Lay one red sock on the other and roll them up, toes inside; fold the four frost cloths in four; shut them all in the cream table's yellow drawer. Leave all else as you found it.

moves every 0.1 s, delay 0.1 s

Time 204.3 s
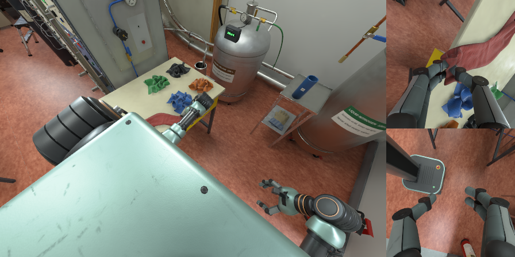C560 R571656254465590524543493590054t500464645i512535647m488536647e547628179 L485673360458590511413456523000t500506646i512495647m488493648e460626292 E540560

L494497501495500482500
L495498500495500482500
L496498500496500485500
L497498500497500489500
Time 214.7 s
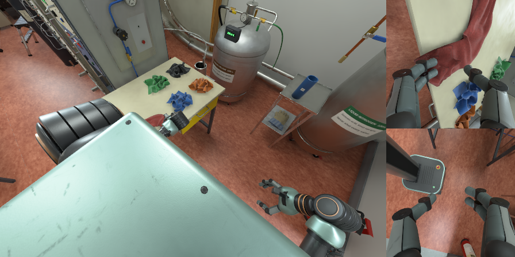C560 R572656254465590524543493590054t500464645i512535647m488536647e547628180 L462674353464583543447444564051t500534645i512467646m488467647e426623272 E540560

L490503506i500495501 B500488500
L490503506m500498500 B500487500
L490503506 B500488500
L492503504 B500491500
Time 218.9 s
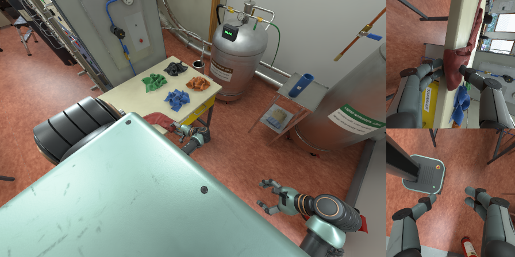C560 R571656254465590524543493590054t500464645i512535647m488536647e547628180 L466683352422544544462410521028t500523645i512478647m488478647e463629270 E540560

L500496499t500495500i500505500m500506500
L500496499t500495500i500505500m500506500
L499496499t500495500i500505500m500506500
L499496500t500495500i500505500m500507499
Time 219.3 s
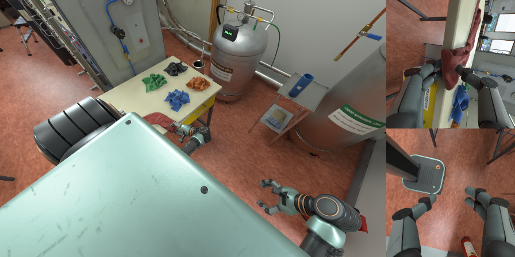C560 R571656254465590524543493590054t500464645i512535647m488536647e547628180 L467682351422544544462410521017t500517645i512484647m488482647e463629269 E540560

L499497500t500495500i500505500m500507499
L499497500t500495500i500505500m500507499
Lt500495500i500506500m500507499
L499498501t500495500i500506500m500507499
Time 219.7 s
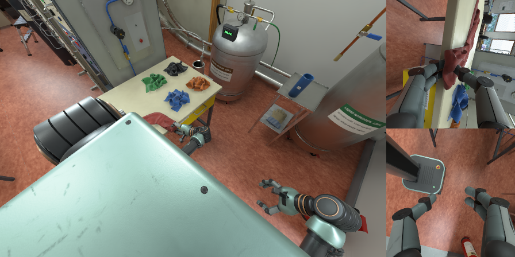C560 R571656254465590524543493590054t500464645i512535647m488536647e547628180 L467681351422544544462410522007t500511645i512489647m488486647e463629269 E540560

Lt500495500i500506500m500508499
Lt500495500i500507500
Lt500494500i500508499m500509499
Lt500498499m500510498
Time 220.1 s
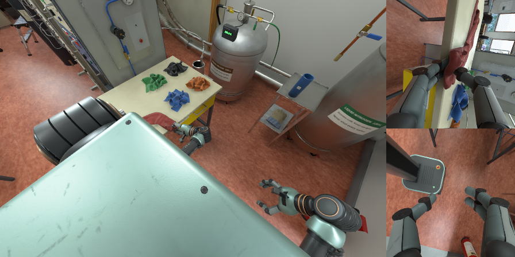C560 R571656254464590524543493590054t500464645i512535647m488536647e547628180 L467681351422544544462410522002t500509647i512493648m488487649e463629269 E540560

Li500505498m500511498
Lm500512497
Lt500494498i500506497m500508497
Lt500485493i500513494m500514493
L497498502501500500500t500477488i500520490m500521489
L502495499499500496500t500472484i500524487m500525487
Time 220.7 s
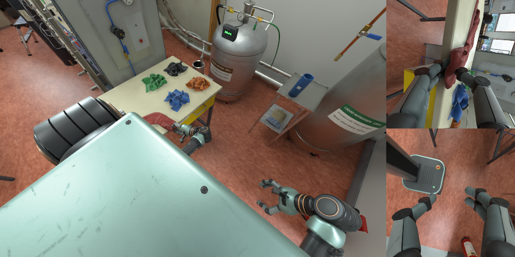C560 R571656254464590524543493590054t500464645i512535647m488536647e547628180 L467681351422544544462410522000t500509647i512494649m488489649e463629269 E540560

L506492496496500492500
L507489493494499489500t500476486i500523488m500520490
L506487493492498486500t500482491i500518492m500515494
L504486496492498485500t500486493i500514493m500511495
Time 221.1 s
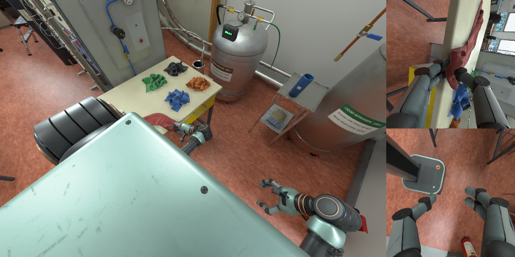C560 R571656254465590524543493590054t500464645i512535647m488536647e547628179 L470679349426554541453416526000t500508646i512494649m488492647e462629266 E540560

L501486498492499484500
L499487499492499484500t500486494m500512495
L499488499491498484500
L499489499491498484500
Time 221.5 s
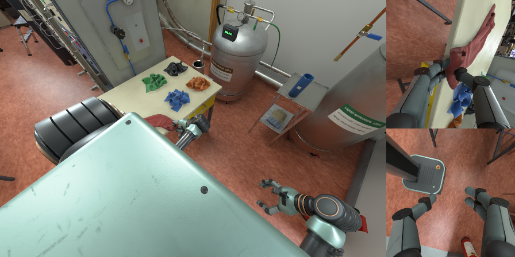C560 R571656254464590524543493590054t500464645i512535647m488536647e547628180 L471674348440573533435432534000t500508646i512494649m488492648e455629268 E540560

L499490500492498484500
L498491500492499484500
L498492500492499484500
L497492500491498483500t500485493i500516493m500513494
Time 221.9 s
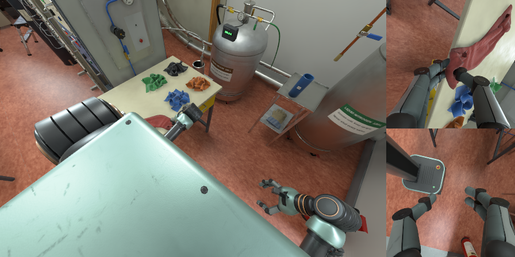C560 R571656254464590524543493590054t500464645i512535647m488536647e547628179 L471670348457588522422452539000t500507646i512494649m488492648e443628276 E540560

L496493501491498483500t500483491i500518492m500515493
L494493501492498483500t500481490i500520491m500517492
L493494502492498483500t500479488i500522489m500519491
L493495502492498483500t500477487i500523488m500520490
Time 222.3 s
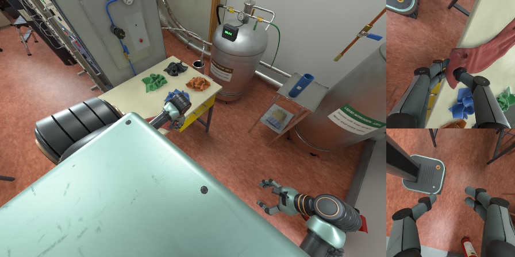C560 R571656254465590524543493590054t500464645i512535647m488536647e547628179 L470667348478597511412476542000t500507646i512494649m488492648e424620289 E540560

L493496502492498483500t500475485i500525487m500522489
L493498502492498483500
L492499502492498483500
L491500502492498482500
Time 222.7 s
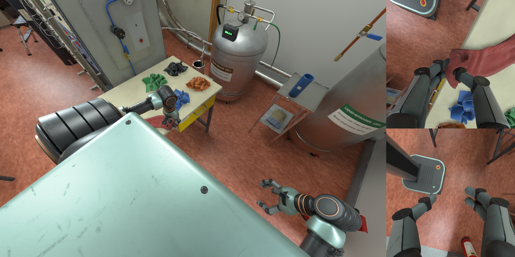C560 R572656254465590524543493590054t500464645i512535647m488536647e548628179 L468666349501600500408500540000t500507646i512494649m488492648e404600302 E540560

L490500503492498482500
L489500504492498483500
L489500504493498483500t500477487i500523488m500520490
L489501504493497483500t500483492i500519491m500515493
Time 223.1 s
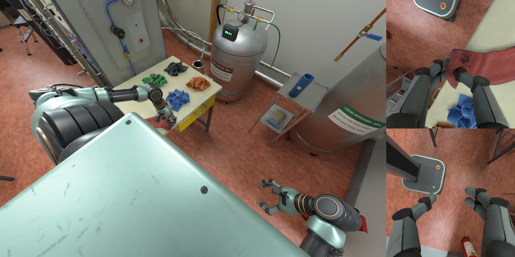C560 R572656254465590524543493590054t500464645i512535647m488536647e548628179 L464666350524596490411526536000t500506646i512494649m488492648e394576312 E540560

L489502505494497482500t500487494i500515493m500512495
L489504505494497482500
L487505505494498482500t500487494
L488506504494498482500
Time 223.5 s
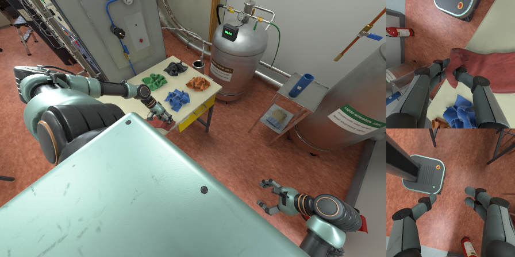C560 R571656254465590524543493590054t500464645i512535647m488536647e547628179 L460668353547587483418550529000t500507646i512494649m488492648e393567315 E540560

L488507504494498483500
L488509503494498483500
L489510503495499483500
L491509502496499487500
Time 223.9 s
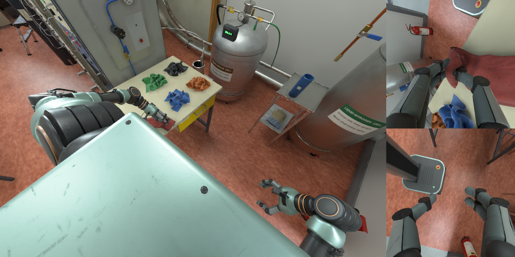C560 R572656254465590524543493590054t500464645i512535647m488536647e548628179 L455670355567571478433571522000t500507646i512494649m488492648e394583307 E540560

L494507501497499491500
hold
hold
L500499498500500500500
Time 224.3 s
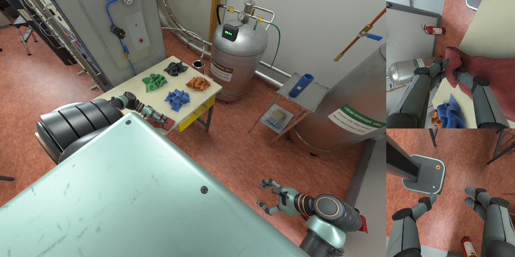C560 R572656254465590524543493590054t500464645i512535647m488536647e548628179 L453673356577559476444581518000t500507646i512494649m488492648e400593305 E540560

hold
L500499499
hold
L500498499501501501500t500488494m500512494
